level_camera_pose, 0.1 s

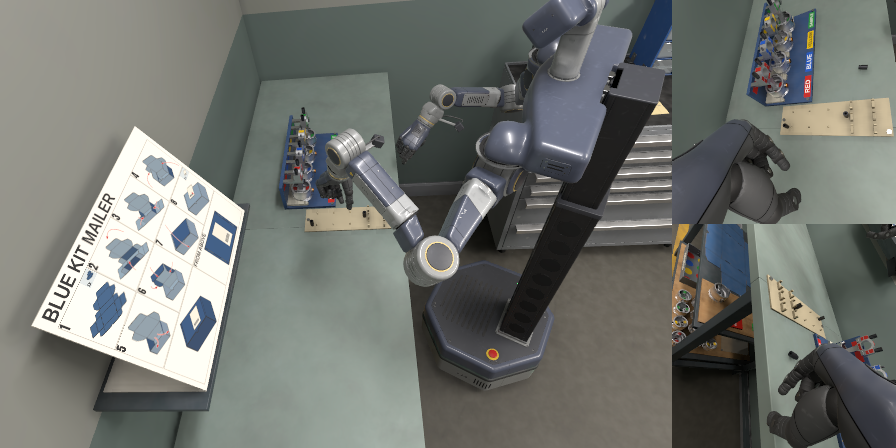R 158 1028 1134, -29 95 13, -60 -7 -80, 11, tips 15 28 124, 15 65 125, 6 43 74, -10 40 66, -22 39 59. L -53 833 766, 15 96 -22, 54 -26 -80, 12, tips 15 -27 124, 15 -65 125, 7 -43 74, -10 -40 66, -22 -39 60. Base. Camera 1074, -7 77 64, 100 9 0
R540757534471595513440493420011t500500500i500500500m500500500r500500500l500500500 L487708442515596478554474420012t500500500i500500500m500500500r500500500l500500500 B500500500

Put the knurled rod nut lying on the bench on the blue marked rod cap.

R532757526455587521448493415011t499500500 Li499500500
